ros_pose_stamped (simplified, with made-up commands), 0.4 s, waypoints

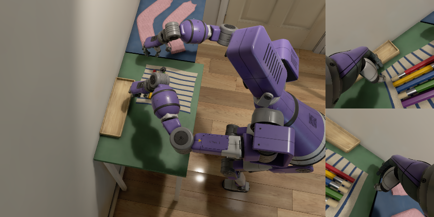R 645 -293 58, 0 0 -100, 100 -1 0, 27, tips 15 26 125, 23 69 126, 6 67 125, -10 41 66. L 649 -49 54, 0 0 -100, -100 0 0, 27, tips 15 -25 125, 24 -67 126, 6 -68 126, -10 -40 66. Base. Camera 366 634 1402, 11 -42 -90, -98 -21 -2
right_pose: {position: {x: 0.6453, y: -0.2933, z: 0.0575}, orientation: {x: -0.709, y: -0.705, z: 0.002, w: 0.000}}
right_gripper: {position: 0.0275}
right_thumb: {thumb_x: 0.0148, thumb_y: 0.0256, thumb_z: 0.1246}
right_index: {index_x: 0.0232, index_y: 0.0686, index_z: 0.1257}
right_middle: {middle_x: 0.0061, middle_y: 0.0674, middle_z: 0.1253}
right_ring: {ring_x: -0.0100, ring_y: 0.0405, ring_z: 0.0656}
left_pose: {position: {x: 0.6491, y: -0.0490, z: 0.0542}, orientation: {x: -0.707, y: 0.708, z: -0.002, w: 0.001}}
left_gripper: {position: 0.0274}
left_thumb: {thumb_x: 0.0148, thumb_y: -0.0254, thumb_z: 0.1247}
left_index: {index_x: 0.0236, index_y: -0.0672, index_z: 0.1255}
left_middle: {middle_x: 0.0063, middle_y: -0.0684, middle_z: 0.1258}
left_ring: {ring_x: -0.0098, ring_y: -0.0404, ring_z: 0.0655}
base: {forward: 0.0000, left: 0.0000, turn_left: 0.000}

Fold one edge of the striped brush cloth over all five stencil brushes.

right_pose: {position: {x: 0.6493, y: -0.2641, z: 0.0542}, orientation: {x: -0.709, y: -0.706, z: 0.002, w: 0.001}}
right_gripper: {position: 0.0150}
right_thumb: {thumb_x: 0.0154, thumb_y: 0.0311, thumb_z: 0.1231}
right_index: {index_x: 0.0233, index_y: 0.0634, index_z: 0.1247}
right_middle: {middle_x: 0.0061, middle_y: 0.0633, middle_z: 0.1248}
right_ring: {ring_x: -0.0100, ring_y: 0.0405, ring_z: 0.0646}
left_pose: {position: {x: 0.6498, y: -0.0414, z: 0.0478}, orientation: {x: -0.706, y: 0.708, z: 0.003, w: 0.001}}
left_gripper: {position: 0.0223}
left_thumb: {thumb_x: 0.0148, thumb_y: -0.0285, thumb_z: 0.1242}
left_index: {index_x: 0.0236, index_y: -0.0655, index_z: 0.1255}
left_middle: {middle_x: 0.0063, middle_y: -0.0657, middle_z: 0.1258}
left_ring: {ring_x: -0.0098, ring_y: -0.0406, ring_z: 0.0654}
base: {forward: -0.0001, left: 0.0001, turn_left: 0.000}
